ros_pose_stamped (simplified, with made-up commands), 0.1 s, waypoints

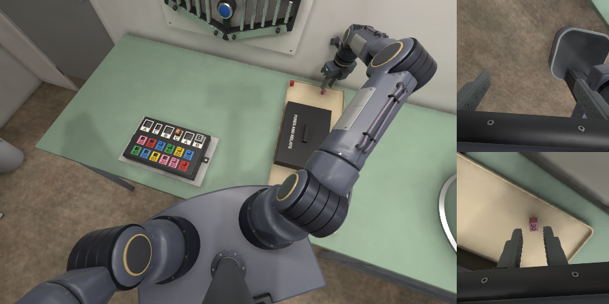R 512 -578 59, 0 0 -100, 5 -100 0, 27. L 172 460 357, 0 0 -100, 10 -99 0, 110. Base. Head -15 66. Camera 29 -16 743, 39 -10 -91, -26 -97 0
right_pose: {position: {x: 0.5116, y: -0.5777, z: 0.0590}, orientation: {x: -1.000, y: -0.027, z: 0.000, w: 0.002}}
right_gripper: {position: 0.0267}
left_pose: {position: {x: 0.1716, y: 0.4595, z: 0.3567}, orientation: {x: -0.999, y: -0.051, z: -0.001, w: 0.001}}
left_gripper: {position: 0.1100}
base: {forward: 0.0000, left: 0.0000, turn_left: 0.000}
head: {pan: -0.260, tilt: 1.153}

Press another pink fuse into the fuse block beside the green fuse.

right_pose: {position: {x: 0.5122, y: -0.5791, z: 0.0366}, orientation: {x: -1.000, y: -0.031, z: -0.001, w: 0.002}}
left_pose: {position: {x: 0.1713, y: 0.4603, z: 0.3565}, orientation: {x: -0.999, y: -0.043, z: 0.002, w: 0.000}}
base: {forward: -0.0002, left: 0.0000, turn_left: 0.000}
head: {pan: -0.255, tilt: 1.148}
